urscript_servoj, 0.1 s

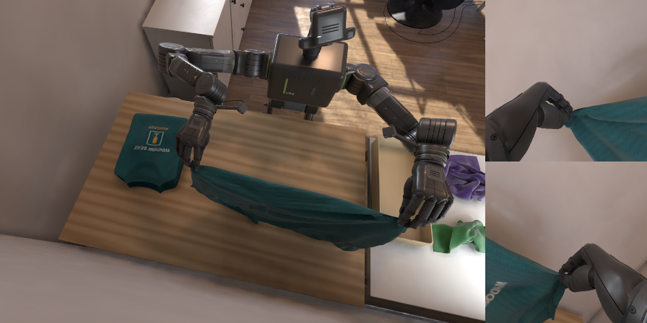R joints 136 58 -97 107 54 -67 62, 588 -286 413, 61 -6 -79, 78 -9 61, 0, tips 15 40 125, 22 52 126, 2 47 125, -13 47 122, -28 49 110. L joints 100 39 -38 88 46 -70 25, 651 247 485, 70 -11 -70, -70 11 -71, 0, tips 15 -42 125, 21 -55 127, 4 -54 126, -13 -47 121, -28 -49 109. Torso joints 208. Base. Camera 833 -89 1070, -39 -9 -92, -21 98 -1
servoj([2.3788, 1.0178, -1.6940, 1.8675, 0.9472, -1.1642, 1.0797]) # right
rq_move(255) # right
set_thumb([0.015, 0.040, 0.125]) # right
set_index([0.022, 0.052, 0.126]) # right
set_middle([0.002, 0.047, 0.125]) # right
set_ring([-0.013, 0.047, 0.122]) # right
set_little([-0.028, 0.049, 0.110]) # right
servoj([1.7386, 0.6804, -0.6701, 1.5317, 0.8066, -1.2210, 0.4314]) # left
rq_move(255) # left
set_thumb([0.015, -0.042, 0.125]) # left
set_index([0.021, -0.055, 0.127]) # left
set_middle([0.004, -0.054, 0.126]) # left
set_ring([-0.013, -0.047, 0.121]) # left
set_little([-0.028, -0.049, 0.109]) # left
set_torso([0.208])
set_base([0.000, 0.000, 0.0000])

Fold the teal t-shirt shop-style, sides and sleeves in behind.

servoj([2.3702, 1.0084, -1.6781, 1.8221, 0.9342, -1.1071, 1.0479]) # right
set_thumb([0.020, 0.077, 0.105]) # right
set_index([0.018, 0.027, 0.114]) # right
set_middle([0.005, 0.038, 0.119]) # right
set_ring([-0.013, 0.048, 0.122]) # right
set_little([-0.028, 0.049, 0.109]) # right
servoj([1.7715, 0.6741, -0.6622, 1.5119, 0.7778, -1.2162, 0.4292]) # left
set_thumb([0.020, -0.079, 0.104]) # left
set_index([0.019, -0.032, 0.116]) # left
set_middle([0.005, -0.043, 0.120]) # left
